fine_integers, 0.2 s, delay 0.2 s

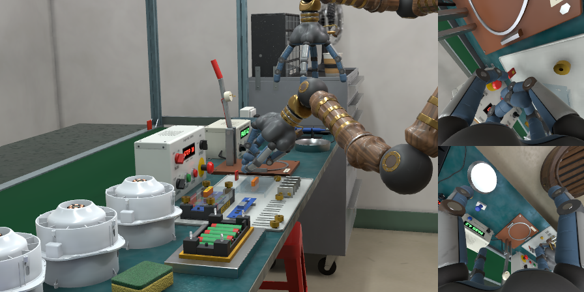R 621 -349 275, 0 0 -100, 0 100 0, 195, tips 0 -110 179, 109 0 179, 0 109 179, -109 0 179. L 740 6 55, 68 -3 -73, -69 -36 -63, 0, tips 0 -16 152, 22 0 179, 0 25 111, -22 0 179. Base. Camera 272 1627 426, 32 -93 -18, -95 -32 -3
62118,-34943,27495,-6,-31411,-6,19540,0,-10963,17891,10938,2,17899,2,10943,17897,-10941,2,17898,74042,615,5506,-21391,14843,-8690,0,0,-1566,15242,2214,9,17872,-1,2493,11146,-2188,15,17863,0,0,0

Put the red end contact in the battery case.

62139,-34912,27491,-5,-31407,-19,19540,0,-10956,17894,10935,2,17900,2,10935,17900,-10935,2,17900,75370,678,6370,-28181,9543,-5660,0,0,-1724,15215,2261,8,17811,-1,2574,11250,-2200,14,17861,1,-18,0
